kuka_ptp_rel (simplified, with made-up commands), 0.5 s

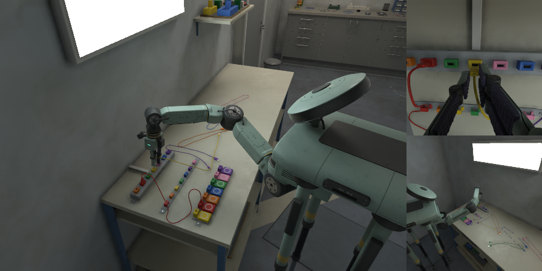R joints 21 113 -88 76 -66 92 39, 772 219 953, 2 9 -100, 31 -95 -8, 14. Torso joints 586. Base. Camera -64 833 1810, 53 -62 -57, -76 -65 -1

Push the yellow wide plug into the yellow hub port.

PTP_REL {A1 1.18, A2 -3.00, A3 3.21, A4 2.68, A5 -4.50, A6 -0.60, A7 1.85}
GRIP(5.7)
